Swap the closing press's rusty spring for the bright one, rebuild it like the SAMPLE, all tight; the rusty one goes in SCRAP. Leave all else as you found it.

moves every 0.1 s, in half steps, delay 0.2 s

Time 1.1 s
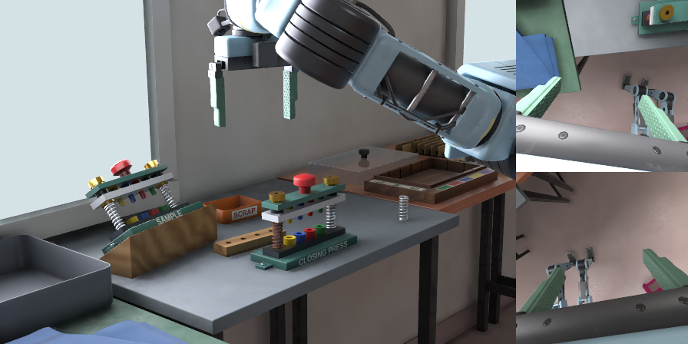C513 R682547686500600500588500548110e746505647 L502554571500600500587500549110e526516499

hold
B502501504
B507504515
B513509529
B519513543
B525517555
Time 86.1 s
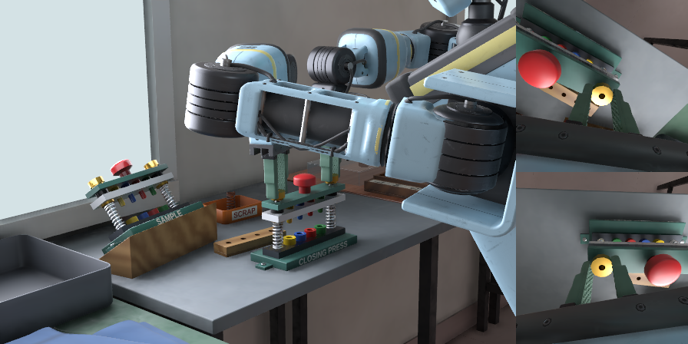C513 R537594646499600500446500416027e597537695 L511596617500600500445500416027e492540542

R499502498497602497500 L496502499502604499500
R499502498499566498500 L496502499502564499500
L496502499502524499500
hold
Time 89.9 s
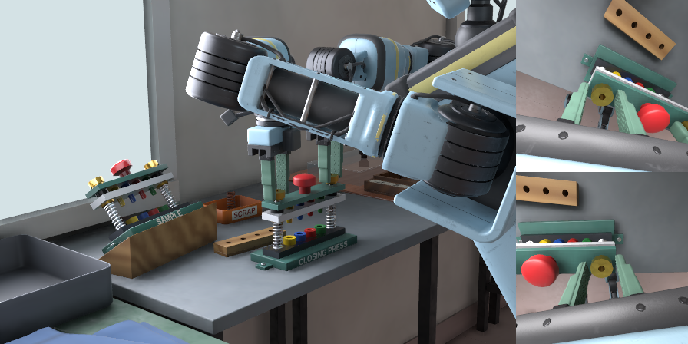C513 R537594646500600500531500595038e597546696 L511596618500600500531500595038e495529542

R500500500502434500500 L500500500500434500500
L500500500
R500498500500496500500
hold
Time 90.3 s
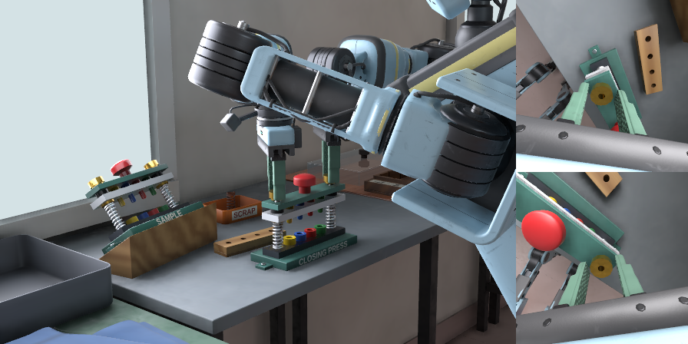C513 R537595646500600500482500598038e596547696 L511596618500600501482499598038e495527542

hold
R500502500500516500462 L500500500500514500462
R500500500500534500500e502494500 L500500500500534500500
R500500500500566498500 L500500500500566500500
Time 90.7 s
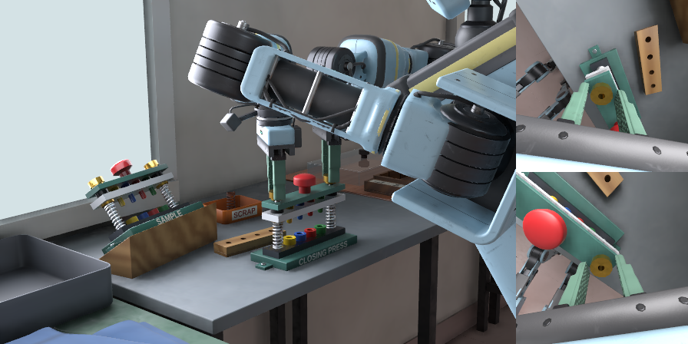C513 R537595646500600500486500599033e596547696 L511596618500600501486499599037e495527542

R500500502500596498500 L500500500500594500500e496514501
R500500502499608498500 L500502500502608500500
R500500502499612498500e502488500 L500502500502612500500e494516499
R500500502499612498500 L500502500502612500500
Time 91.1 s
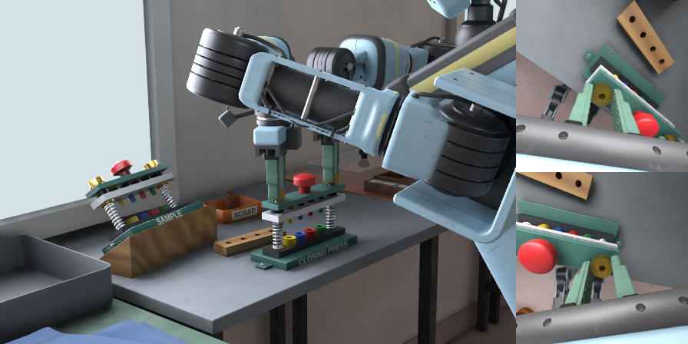C513 R537595646500600500546500589027e596546696 L511596617500600500547500588027e494530542

R500500502499612498500 L500502500502612499500e496516501
R500500502499612498500 L500502500502612499500
R500500502499612498500e504488501 L500502500502612499500
R500500502500612498500 L500502500502612499500
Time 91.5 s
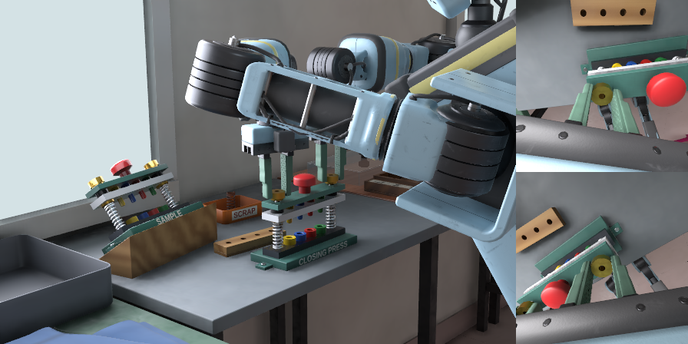C513 R537595646500600499597501525027e597544696 L511596618500600500597500525027e493533542

R500500502500612498500 L500502500502610499500e497510497
R500500502499612496500 L498502500502610499500
R500500502499612496500 L498502500502612499500
R500500502499612496500e500486498 L498502500502612499500e497514497
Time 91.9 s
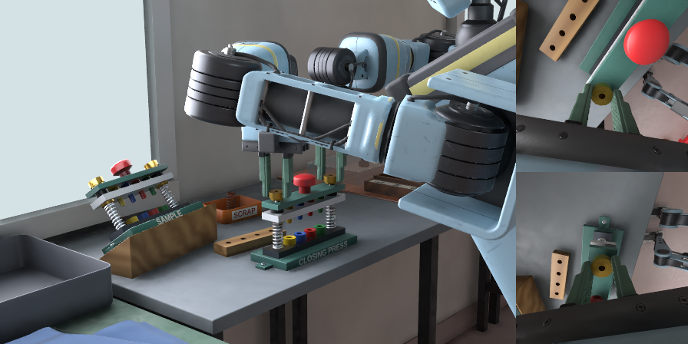C513 R537595646499600500589501454027e597542696 L511596618500600500589500454027e493536542

R500500502499612498500 L498502500502612499500
R500500502499612498500 L498502500502612500500
R500500502497612497500e502488499 L498502500502610500500e496510501
R500500500497612497500 L498502500502612500500
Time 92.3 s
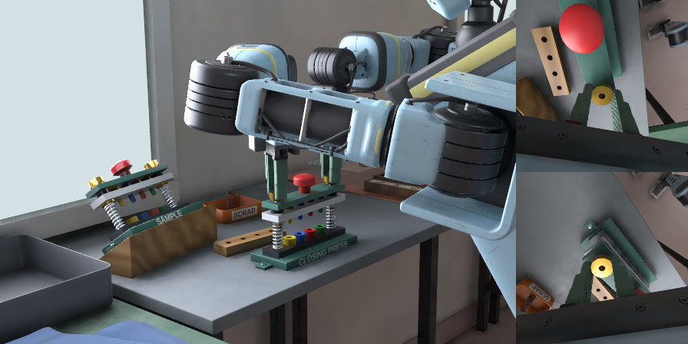C513 R537595646499600500526501403027e597540696 L511596618500600500525500403027e492539542

R500500500497612497500 L498502500502612500500e497508495
R500500500497610497500 L498502500502612499500
R500500500499610498500 L498502500502612499500e497510495
R500500500499612498500 L498502500504610499500
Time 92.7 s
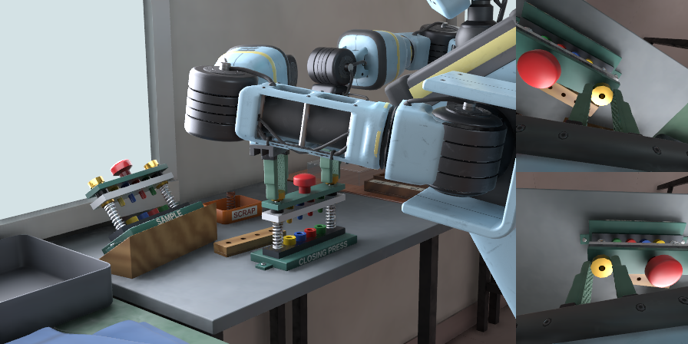C513 R537595646499600500446500416027e597538695 L511596618500600499445500416027e492541542

R500500500499604498500e500486498 L498502500504604499500e495506497
R500500500499566498500 L498502500502566499500
hold
hold
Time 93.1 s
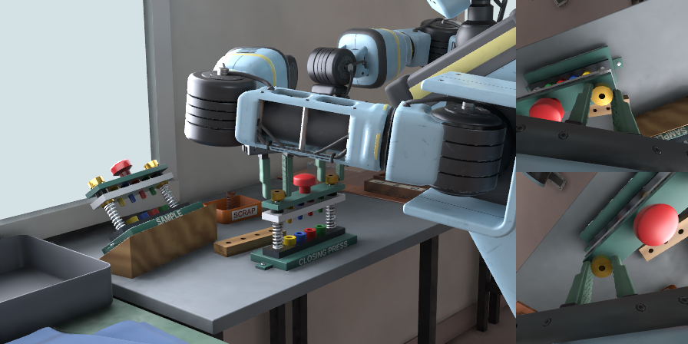C513 R537595646499600500403499477027e597536695 L511596618500600500402500478027e492543542

hold
R500500500498486500511 L498502500500486500511
R500500500500468500500 L498502500500466500500
R500500500500436500500 L500500500500434498500
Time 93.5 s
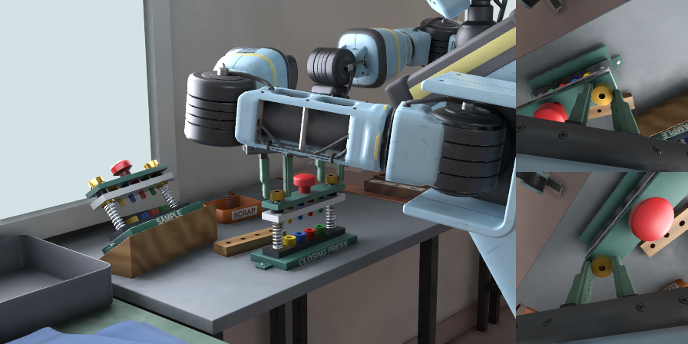C513 R537595646499600500403499478028e598536695 L511596617500600500402500478031e492543542

R500500500500404500500e500508502 L502500500500404498500e500492498
R500500500500390502500 L500500500498392500500
R500500500500390502500 L500498502498390500500
R500500500501390502500e500510502 L500500500498388500500e500490500
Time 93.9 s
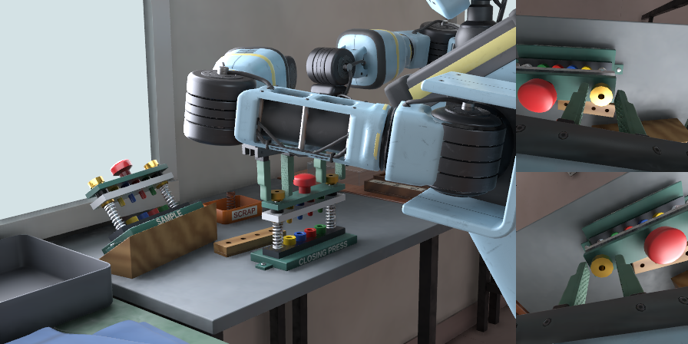C513 R537595646500600500434500425038e597537695 L511596617500600500434500425038e492542542

R500500500501388502500 L500500500498388500500
R500500500501388502500 L500500500498388501500
R500500500500388502500e500508502 L500500500498388501500e504486501
R500500502500388502500 L502500500498388500500
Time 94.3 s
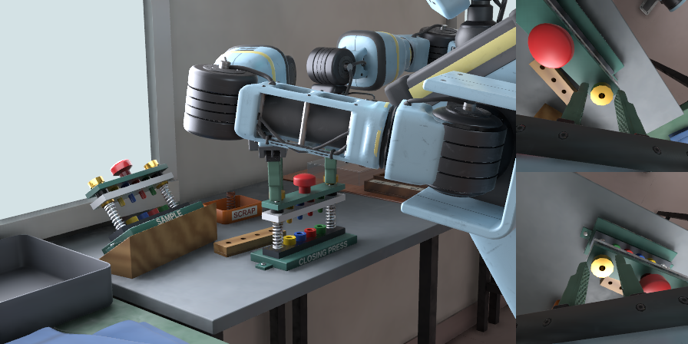C513 R537595646500600500512500401038e597540695 L511596617500600500512500401038e492540542

R500500500500390502500 L502500500500390500500e502484499
R500500500501390502500 L500500500498390500500
R500500500501388502500 L500498500498388500500
R500502500501388502500e498506501 L500500500498388500500e504484501
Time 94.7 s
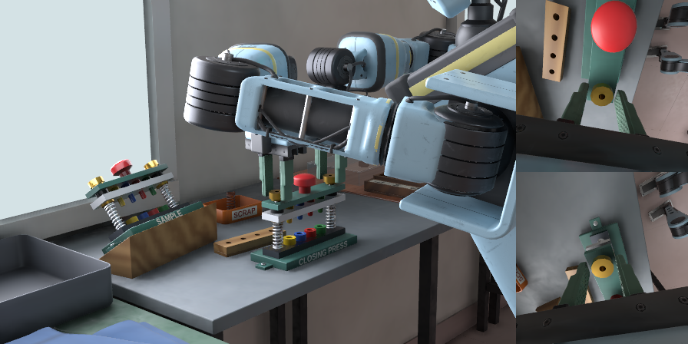C513 R537595646500600500581500442038e597542696 L511596618500600500581500441038e492537542

R500500500500388502500 L500500500498388500500
R500498500500388502500 L500500500498388500500
R500500500501390502500 L500500500498390500500e504486501
R500502500501390502500e498506500 L500500500498390500500
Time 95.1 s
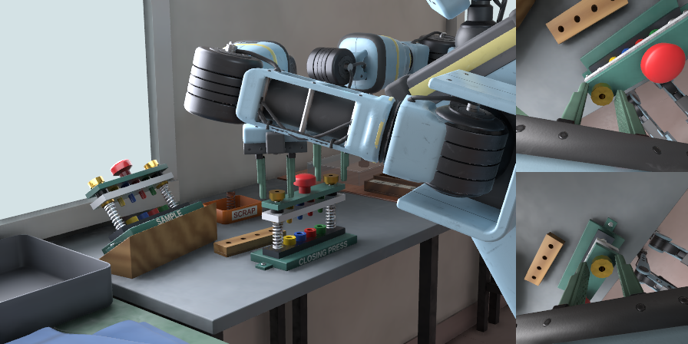C513 R537595646500600499598500522038e597544696 L511596618500600500598500521038e493534542

R500500500502388500500 L500498500498388500500
R500500500500388500500 L502500500498388500500
R500500500500388502500e500504500 L502500500498388501500e506480499
R500500500500388502500 L500500502498388501500
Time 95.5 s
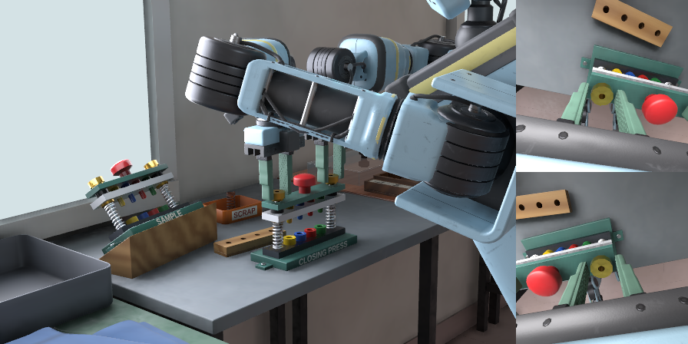C513 R537595646500600500559500581038e597545696 L511596617501600500559500581038e494531542

R500500500501396502500 L500500500500396500500e508478502
R500500500501436502500 L500500500500436500500
R500500500500476500500 L500500500500478500500
L500500500
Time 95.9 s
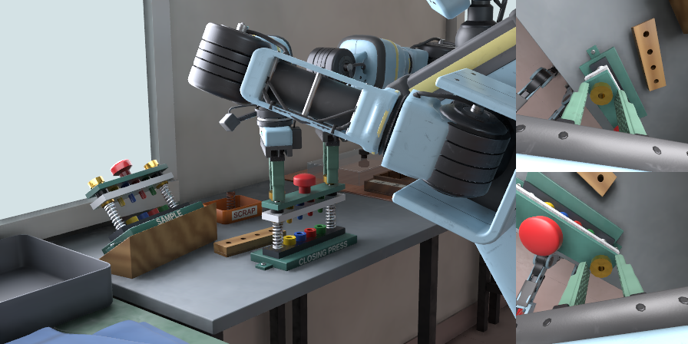C513 R537595646500600500483500599038e596547696 L511596618500600500483500599038e496527542

L500500500500500500500
hold
R500500500500504500462 L500500500500502500462
R500500500500514500500 L500500500500514500500
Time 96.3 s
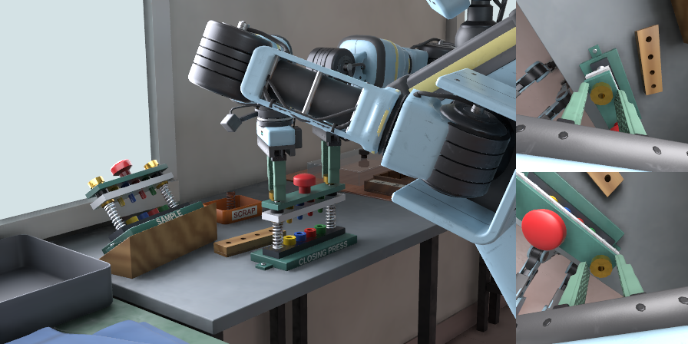C513 R537595646500600500481500598038e596547696 L511596618500600500482500598038e496527543

R500500500500532500500 L498500500500532500500
R500500502500566500500 L500500500502566500500
R500500502500596498500e502488500 L500500500502596500500e493514494
R500500502499608498500 L500500502502608499500
